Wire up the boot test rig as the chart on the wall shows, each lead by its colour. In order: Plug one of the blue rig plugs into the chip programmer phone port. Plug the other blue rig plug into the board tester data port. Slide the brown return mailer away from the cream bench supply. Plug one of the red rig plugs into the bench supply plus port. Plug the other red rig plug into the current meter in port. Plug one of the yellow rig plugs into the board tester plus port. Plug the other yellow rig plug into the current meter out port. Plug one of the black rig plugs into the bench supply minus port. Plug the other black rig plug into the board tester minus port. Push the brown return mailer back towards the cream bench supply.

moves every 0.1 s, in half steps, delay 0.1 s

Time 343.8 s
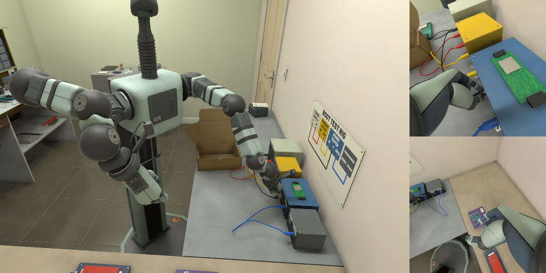C530 R474602366517566573550558436013t512522604i512559605m505536562r492534556e401547391 L585683448548584475507468405000t506464601i513447605m506462553r491463547e530591469

L529502486
L502504499499502498500
hold
L504504498
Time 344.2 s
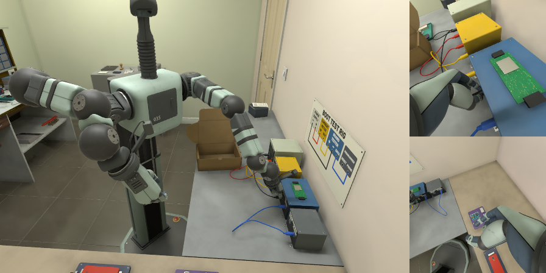C530 R474602366517566573550558436013t512522604i512559605m505536562r492534556e401547391 L585683448548584476507469405000t507464601i513447605m506462553r491463547e530590469

hold
hold
L506504498497500499500
L499504498497502497500t507484493i504525489
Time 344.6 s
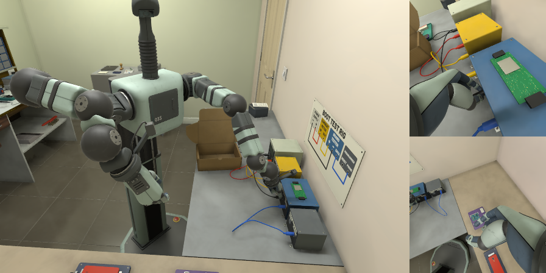C530 R475602366517566573550558436013t512522604i512559605m505536562r492534556e400547391 L585683448548584476507469405000t507464601i513447605m506462553r491463547e530590469

L492504501t507489496i503521492
L488504503t506492498i502518494
Lt505493498i502515495
Lt504493498i502512496
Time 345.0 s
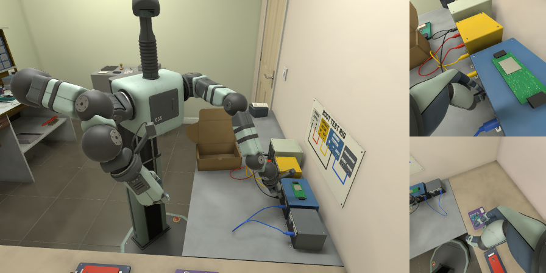C530 R475602365517566573550558436013t512522604i512559605m505536562r492534556e400547391 L585683449550583474505468406000t509467603i513448605m506462553r491463547e530588470

Lt503493498i501510497
Lt503494498i501509497
L499498503500500500500t502494498
hold
Lt501493498
